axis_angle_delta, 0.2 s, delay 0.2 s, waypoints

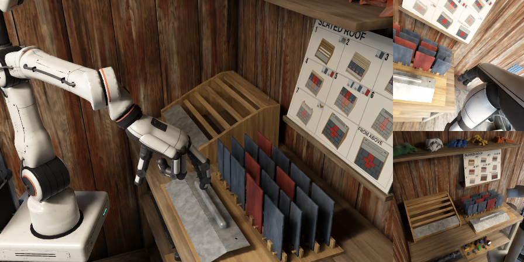R 487 -185 329, 0 0 -100, 100 0 0, 136, tips 21 -16 175, 34 148 177, 9 149 178, -14 57 94, -30 56 85. Base. Camera 647 -1070 928, -9 88 -46, 100 8 -4

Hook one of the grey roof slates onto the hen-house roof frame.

position: 0.7 1.1 -0.3; thumb: 0.0 0.0 0.0; index: 0.0 -0.3 0.1; middle: 0.0 -0.1 0.0; ring: 0.0 0.0 0.0; little: 0.0 0.0 0.0
base: 0.0 0.0 0.0
